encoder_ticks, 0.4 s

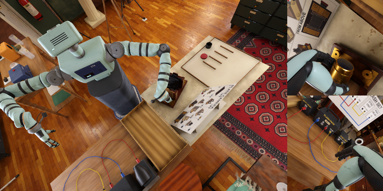R joints 43 104 -24 123 -111 67 -164, 459 -340 321, 0 0 -100, 98 17 0, 81, tips 13 -10 103, 18 89 104, 3 90 105. L joints 53 78 -59 100 108 -111 96, 408 417 104, -67 1 -75, -64 -52 57, 45, tips 13 -10 104, 20 -68 105, 5 -68 105. Torso joints 215. Base. Camera 788 295 1037, -45 -3 -89, 34 92 -20
2535,3236,1780,3446,783,2816,180,81,13,-10,103,18,89,104,3,90,105,2656,2938,1374,3183,3275,781,3136,45,13,-10,104,20,-68,105,5,-68,105,215,0,0,2048

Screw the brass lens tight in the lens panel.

2536,3234,1780,3446,781,2818,180,81,13,-10,103,18,89,104,3,90,105,2609,2953,1284,3463,2877,644,3617,52,13,-7,104,20,-72,105,5,-71,105,215,0,0,2048
